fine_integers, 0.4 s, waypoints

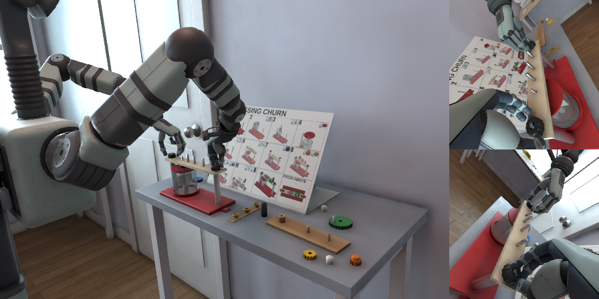R 482 -152 137, 2 1 -100, 29 96 1, 3, tips 5 33 101, 19 55 106, 5 43 102, -8 36 47. L 477 70 140, 0 -1 -100, -53 85 -1, 35, tips 13 -16 104, 20 -63 105, 5 -63 105, -8 -34 55. Base. Camera -184 -902 469, 66 70 -27, 72 -69 -7
48198,-15187,13722,4587,30866,151,311,536,3311,10097,1914,5457,10601,489,4308,10230,-845,3584,4721,47691,7035,13996,8593,-30176,164,3466,1273,-1576,10437,1993,-6320,10506,518,-6285,10508,-825,-3386,5516,0,0,0

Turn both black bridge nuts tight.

47333,-14897,13714,4578,31032,48,546,548,3044,10204,1879,5579,10578,448,4420,10229,-840,3509,4767,47506,7148,14073,8597,-30190,186,3514,1328,-1555,10473,1997,-6370,10510,516,-6326,10529,-826,-3368,5536,-6,6,-1
